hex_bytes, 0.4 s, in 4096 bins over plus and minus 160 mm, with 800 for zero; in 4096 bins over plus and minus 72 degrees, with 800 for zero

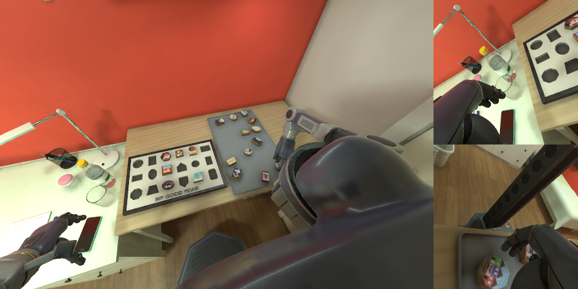R 325 626 374, -1 100 -3, -31 -3 -95, 65, tips 15 7 125, 24 87 125, 6 87 125, -10 40 66, -22 39 60. L -386 486 43, 0 100 0, 51 0 -86, 96, tips 15 12 123, 21 -106 124, 4 -106 125, -13 -107 122, -28 -104 102. Base. Head -31 52. Camera 672, 0 79 62, 100 0 0

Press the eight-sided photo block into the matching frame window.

81981890780C7FD7F169D7FF8328008037B98017FB7BA800800800800800800800800800800800800800000800800800800800800800800800800800800800800800800800800800800
